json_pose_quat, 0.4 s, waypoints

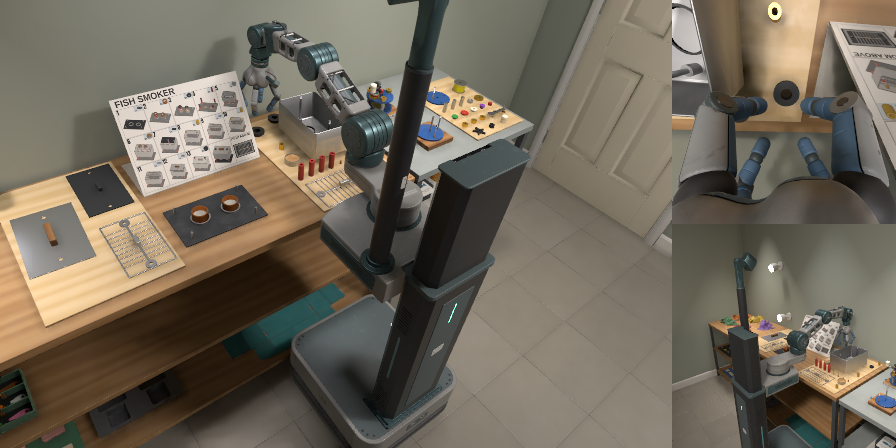R 770 29 124, 7 4 -100, 65 75 7, 66, tips 0 -43 157, 42 0 158, 0 42 157, -42 0 158. Base. Camera -636 827 1063, 55 -48 -68, -59 -80 9
{"arm": {"position": [0.770, 0.029, 0.124], "rotation": [0.024, 0.350, 0.936, 0.031], "gripper": 0.066, "thumb": [0.000, -0.043, 0.157], "index": [0.042, 0.000, 0.158], "middle": [0.000, 0.042, 0.157], "ring": [-0.042, 0.000, 0.158]}, "base": [0.000, 0.000, 0.000]}

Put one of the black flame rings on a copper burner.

{"arm": {"position": [0.760, 0.037, 0.035], "rotation": [0.010, 0.332, 0.942, 0.034], "index": [0.043, 0.000, 0.157], "ring": [-0.042, 0.000, 0.157]}}
